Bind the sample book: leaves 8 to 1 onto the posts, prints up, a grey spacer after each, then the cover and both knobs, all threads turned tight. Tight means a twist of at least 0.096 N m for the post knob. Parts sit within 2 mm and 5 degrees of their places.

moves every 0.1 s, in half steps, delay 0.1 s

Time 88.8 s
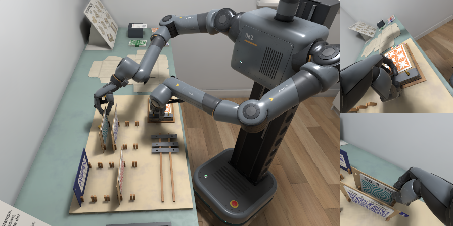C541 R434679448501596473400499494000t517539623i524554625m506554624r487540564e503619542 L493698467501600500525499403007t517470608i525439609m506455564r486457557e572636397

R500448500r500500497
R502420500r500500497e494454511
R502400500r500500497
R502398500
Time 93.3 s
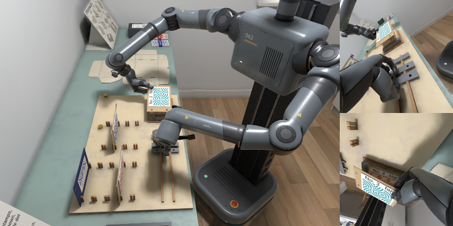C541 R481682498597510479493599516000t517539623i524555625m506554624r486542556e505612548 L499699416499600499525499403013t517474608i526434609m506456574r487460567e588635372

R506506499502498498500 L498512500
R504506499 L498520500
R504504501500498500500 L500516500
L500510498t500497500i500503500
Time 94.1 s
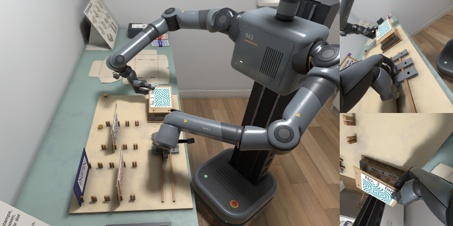C541 R482683499598510480494598517000t517539623i524555625m506554624r486542556e505613548 L499703416498600499524500403007t517470608i525438609m506456574r487460567e587636374

Lt501500499i500503499m500500499r500500499
Lt501498498i500503498m500500497r500500497
Lt501497499i500503499
Li500504499m500500497r500500497
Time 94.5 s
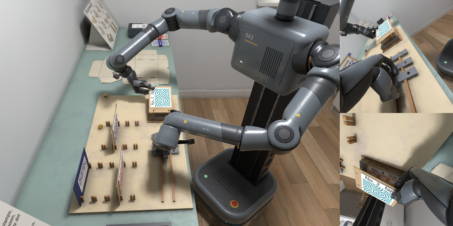C541 R482683499598510480494598517000t517539623i524555625m506554624r486542556e505613548 L499703415498600499524500403007t517471607i525439608m506456573r487460565e588636374

Lm500500497r500500497
Lm500500497r500500497
Lm500500497r500500497
hold
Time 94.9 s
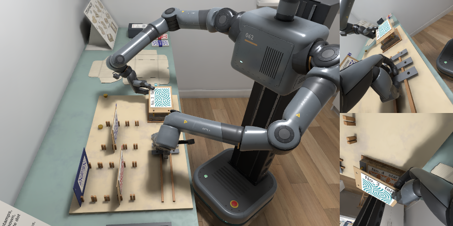C541 R482683499598510480494598517000t517539623i524555625m506554624r486542556e505613548 L499703415498600499524500403007t517471607i525439609m506456569r487460561e588636374

hold
R500502498 Lm500500499r500499499
R500506498500502498500
R500508498
R500508500
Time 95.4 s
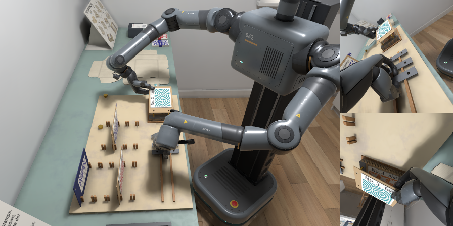C541 R482684498597509480495598517000t517539623i524555625m506554624r486542556e505614547 L499703415498600499524500403007t517471607i525439609m506456567r487459559e588636374

R500510500
R500512498
R500512498
R500514500
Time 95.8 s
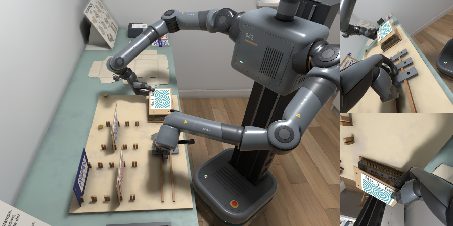C541 R482686498597509480495598517000t517539623i524555625m506554624r486542556e505615547 L499703415498600499524500403007t517471607i525439609m506456567r487459559e588636374

R500514502
R500512502
R500506500
hold
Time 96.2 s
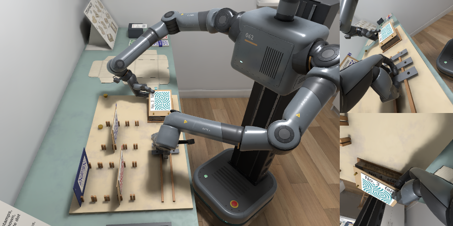C541 R482689499597509480495598517000t517539623i524555625m506554624r486542556e505617546 L499703415498600499524500403007t517471607i525439609m506456567r487459559e588636374

hold
Rt503517494i499490496m500492496 L501502496
Rt501504499i500497499m500498499 L501500496
R500498500t500499500i500501500m500501500 L500492498
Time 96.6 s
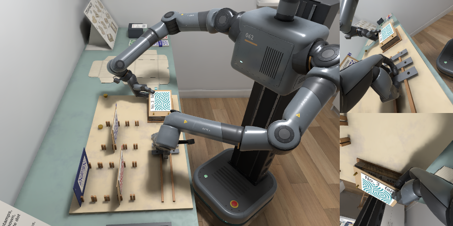C541 R482689499597509480495598517000t517539623i524555625m506554624r486542556e505617546 L499703415499600499524500403007t517471607i525439609m506456567r487459559e588636374

R499496504t500499500i500502500m500502500 L500482498500502500500
R500494514t500499500i500502500m500502500 L500470500t500496499i499505498m500500499
R499496528t500498500i500502500m500502500 L500464500t500495499m500499498r500499499
R498494546500500502500t500495500i501505500m500505500r500499503 L500460502
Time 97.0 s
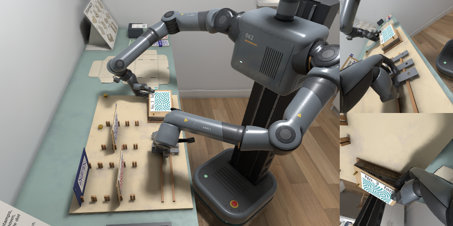C541 R482688501598509480495598517004t517537624i524558625m506557625r486542556e505615547 L499699415499600499524500403007t517471608i525439609m506456566r487459559e588635372

R497486556499500504500r500499505 L501460508
R499458542498498514500r500499505 L498466526i500505497m500500499r500499498
R499428520496498524500r500499506 L494474546
R498408488495498530500t500499500m500501500r500499505 L493482570500498498500e477494516
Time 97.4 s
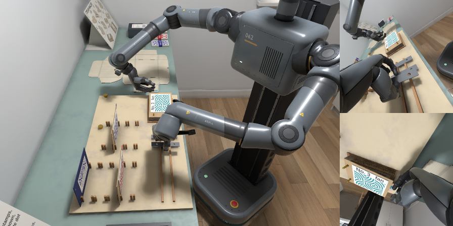C541 R481682510597516480487598516013t517532624i525562625m506561625r487541561e509603555 L498691419499600499524500403008t516471608i525440609m506455564r486457557e587633372

R495402457495496532500r500499504 L492492586
R490408436495496530500r500500502 L490498587
R488416423496498526500 L489500579
R487420419496498526500 L489500577500500498500
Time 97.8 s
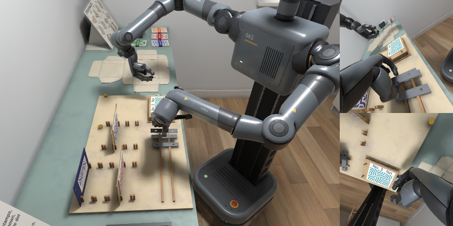C541 R479660498590539482462592511014t517532624i525562625m506562625r487540566e513588558 L497689438500600499524499403008t516471608i525440609m506455564r486457556e581633378

R487424417496498526500 L491500580
R487434409495498528500 L490500584
R486448400495498530500 L490500587
R485468394494498534500e470530473 L491504580500498500500
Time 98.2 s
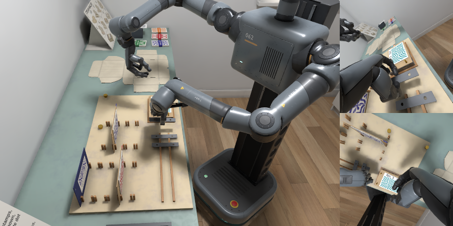C541 R476647481581555482445583508014t517532624i525562625m506562625r487540566e510588555 L495689454500600499524499403008t516471608i525440609m506455564r486457556e574634388

R483488392494498534500e465536464 L493506566
R484496390492498533500e461546453 L495506540502500500500e486498524
R486498388492498535500 L497508518
R486498388494498536500 L499506504
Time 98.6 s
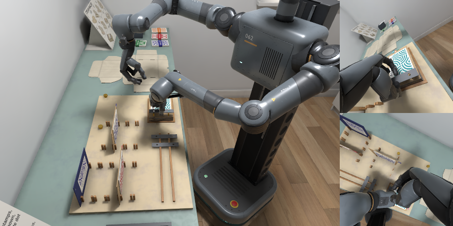C541 R471645454563575481424564503014t517532624i525562625m506562625r487540566e501598545 L493690467501600500525500403008t516471608i525440609m506455564r486457556e571633394

R486498388494498536500
R486500388494498536500
R486502390494498536500
R486502390494498537500
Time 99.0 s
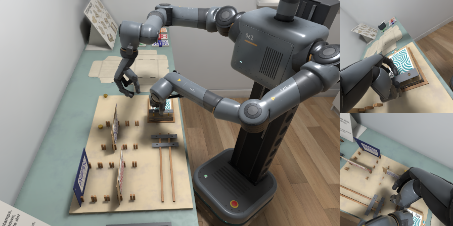C541 R467645429542588479409542499014t517532624i525562625m506562625r487540566e494606527 L493691467501600500525500403008t516471608i525440609m506455564r486457556e571633394

R486500390494498537500
R486502390494498536500
R485504392494498536500
R486504398494498536500e499506419
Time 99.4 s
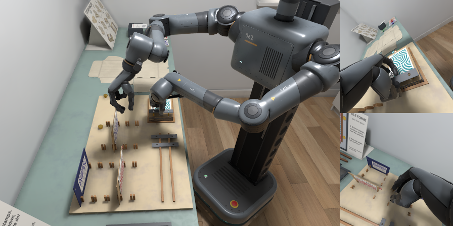C541 R463644408520595476402520496014t517532624i525562625m506562625r487540566e491610507 L493691467501600500525500403008t516471608i525440609m506455564r486457556e571633394

R489504409494498534500
R493504442496498526500
R496504475497498516500
R497504495
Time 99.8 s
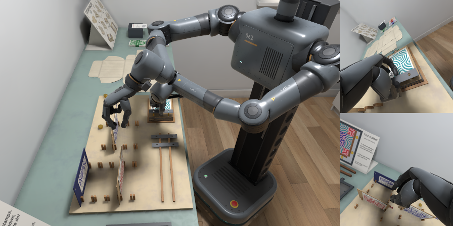C541 R461644391499596473400498494014t517532624i525562625m506562625r487540566e491611496 L493691466501600500525500403008t516471608i525440609m506455564r486457556e571633394

hold
hold
hold
hold
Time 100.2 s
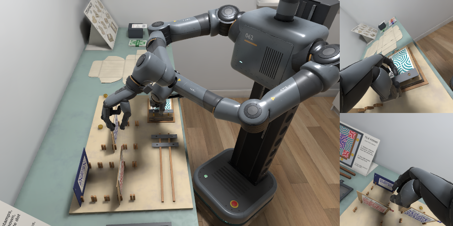C541 R460645391499596473400497494014t517532624i525562625m506562625r487540566e492611496 L493691467501600500525500403008t516471608i525440609m506455564r486457556e571634394

hold
L500502502498500500500
L500504502
L500504500
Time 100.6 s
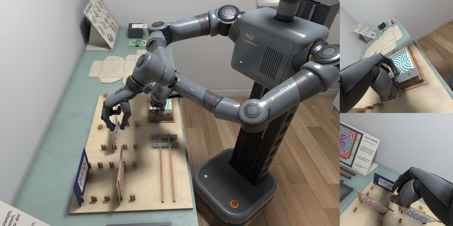C541 R460645391499596473400497494014t517532624i525562625m506562625r487540566e492611496 L493691467501600499525499403008t516471608i525440609m506455564r486457556e571633395

L500506500
L500508500
L500510500t502494497i500505498m500500499
L500512500
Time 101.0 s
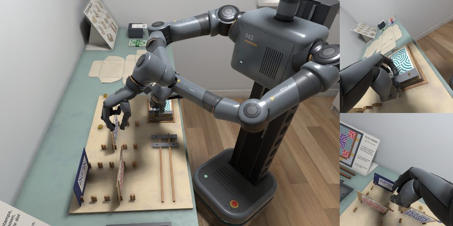C541 R460645391499596473400497494014t517532624i525562625m506562625r487540566e492611496 L493693467501600499525499403008t517471608i525440609m506455564r486457556e571634395

L502514500
L502516500
L500514500
L500508500
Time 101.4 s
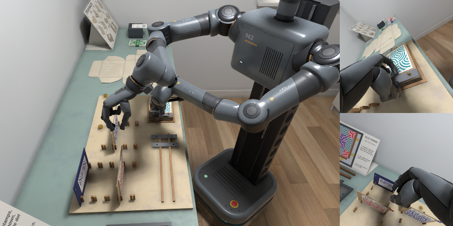C541 R460645391499596473400497494014t517532624i525562625m506562625r487540566e492611496 L493696467501600499525499403007t517471608i525439609m506455563r486457556e571635396

hold
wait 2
Lt501498499i500503498
Lt500501500i500501500
Li500499500
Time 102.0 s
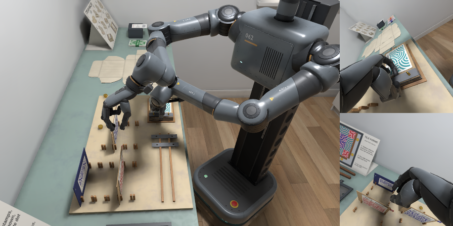C541 R460645391499596473400497494014t517532624i525562625m506562625r487540566e492611496 L493696467501600499525499403008t517471608i525439609m506455563r486457556e571635396

Lt500502500i500498500
Lt500503500i500496500m500500501
Li500495500m500501505r500502504
Lt500501500m500500506r500503506
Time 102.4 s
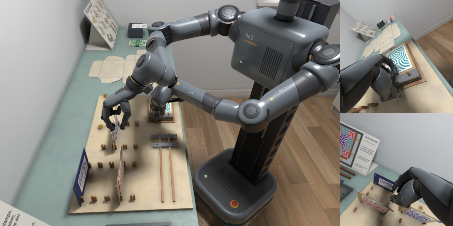C541 R460645391499596473400497494014t517532624i525562625m506562625r487540566e492611496 L493696467501600499525499403012t517474608i526436609m506456565r486457557e571635396

Lm500500506r500502507
Lm500500506r500501506
Lm500501505r500500504
L500498500
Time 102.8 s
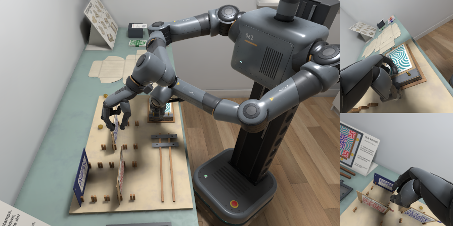C541 R460645391499596473400497494014t517532624i525562625m506562625r487540566e492611496 L493696467501600499525499403013t517475608i526434609m506456572r487460565e571635396

L500496500m500500502r500500501
L500486500
L500470500
L502466490
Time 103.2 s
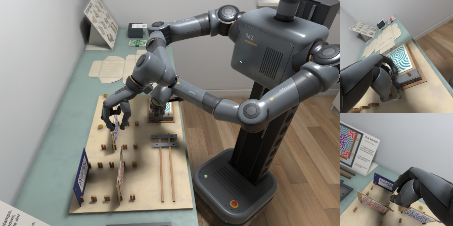C541 R460645391499596473400497494014t517532624i525562625m506562625r487540566e492611496 L493694467501600499525499403013t517475608i526434609m506456575r487460566e571634395

L505472468
L508484439
L511494411500500500500
L512498392
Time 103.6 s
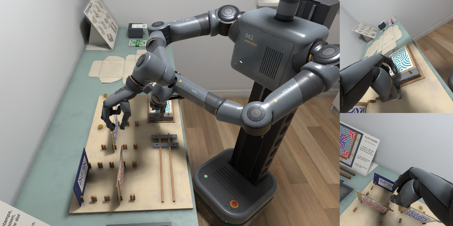C541 R460645391499596473400497494014t517532624i525562625m506562625r487540566e492611497 L494689457501600499525499403013t517475608i526434609m506456575r487460566e575634386

L515498387
R500508500 L514500389500500500500e537490445
R500520500 L514500389
R500538500 L512498389500502500500
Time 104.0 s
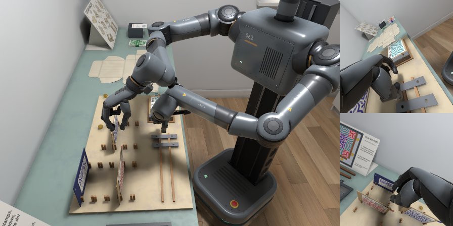C541 R460647391499596473400497494014t517532624i525562625m506562625r487540566e492612497 L497689429500600499525499403013t517475608i526434609m506456575r487460566e584632374

R500554500 L514500391500502500500
R500562500498500500500 L514504391
R500562500 L512514390500500502500
R500562500e506522501 L512528403
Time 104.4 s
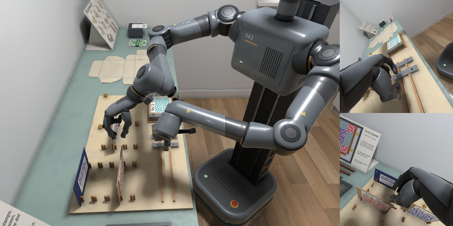C541 R460659391499596472400497494014t517532624i525562625m506562625r487540566e493618497 L500690405499600499524500403013t517475608i526434609m506456575r487460566e590631367

R502566500e506520499 L510544429
R500566500 L505542458
R500564502500502500500 L501528484
R500550502t500505500i499494500m500495500 L501514496
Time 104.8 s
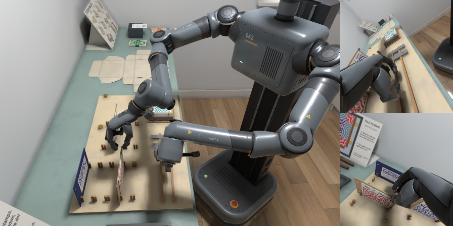C541 R460672391499596473400497494014t517532624i525562625m506562625r487540566e495623496 L501698394499600500524500403013t517475608i526434609m506456575r487460566e591633368

R502530500
R500512500t500505500i499493500m500495500
R502504500t500505500i499493499m500495500 L500500500
Rt500505500m500495500
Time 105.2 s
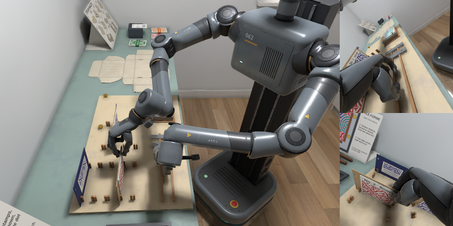C541 R460678391499596473400497494002t517537624i524555625m506556625r487540566e496625496 L501699394499600499524499403013t517475608i526434609m506456575r487460566e591633368

Rt500501500i500498500m500497500
Rt501511496i499493498m500496498r500500499
Rt503522491i499488495m500492495r500500497
R500494500t504529486i499484492m500488492
R500478500i499485493r500500497
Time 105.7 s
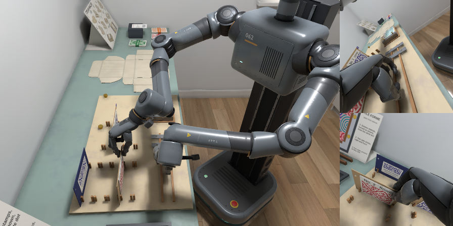C541 R460678391499596473400497494000t517538624i524554625m506554624r487540564e496625496 L501699394499600499524499403013t517475608i526434609m506456575r487460566e591633368

R500454500t504528487i499483493m500487493r500500497
R500430500r500500497e487466504
R500432500r500500497
R500456500
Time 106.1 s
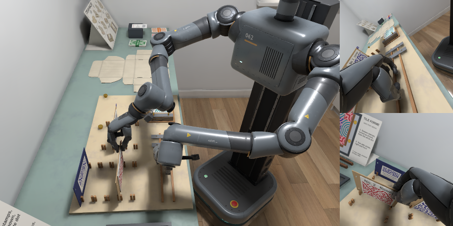C541 R460667391499596472400497495000t516539623i524554625m506554624r487540561e494619497 L501699394499600499524499403013t517475608i526434609m506456575r487460566e591633368

R500482502r500501497
hold
hold
Rr500501499
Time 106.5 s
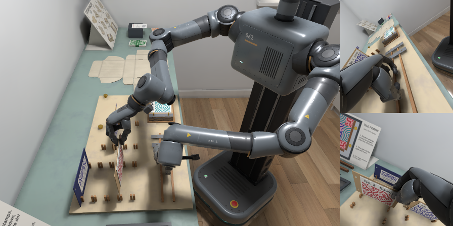C541 R460663391499596473400497495000t516539623i524554625m506554624r487542557e493618497 L501699394499600499524499403013t517475608i526434609m506456575r487460566e591633368

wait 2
R500494500 L500500510
R500484500 L498500526
R500466500500500498500 L496500550
R501454506501500494500 L496500572e492504509
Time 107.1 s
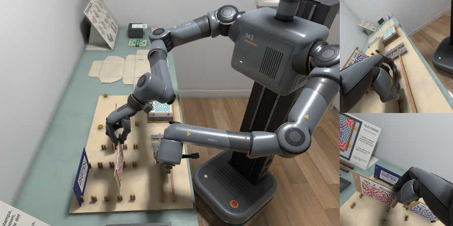C541 R460660391500596473400498494000t516539623i524554625m506554624r487542557e493617497 L501699400499600499524499403013t517475608i526434609m506456575r487460566e590634369

R497454530502500486500 L494500584
R493464556504502476500 L494500588
R489480579503502468500 L495500582
R488494595504502464500e496480574 L494498572
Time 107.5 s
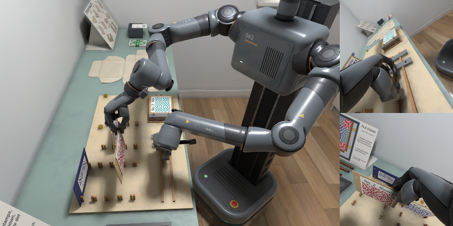C541 R459652402515596474401514496000t516539623i524554625m506554624r487542557e491613506 L500699418499600499524499403013t517475608i526434609m506456575r487460566e588636373

R487500601506504463500e500478575 L497498544
R487500601506504463500e504478572 L499498520
R490502600506502463500
R490502600506502463500
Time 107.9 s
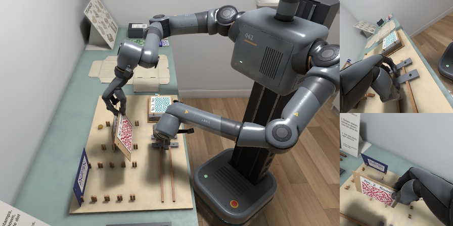C541 R458652424540589477409541499000t517539623i524554625m506554624r487542557e492609522 L499699425499600499524499403013t517475608i526434609m506456575r487460566e586636375

R487502603506502463500
R487502603506502463500 L500500500500498500500
R487504601506502463500
R489504602506504463500
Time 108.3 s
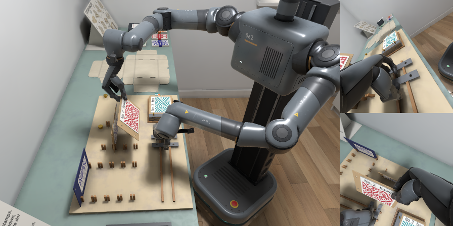C541 R456652446562575479423564503000t517539623i524554625m506554624r487542557e495605533 L499699425499600499525500403013t517475608i526434609m506456575r487460566e587636374

R497504603506504463500
R509504605506502464500
R525504606506502464500
R537506605506502463500 L502500500
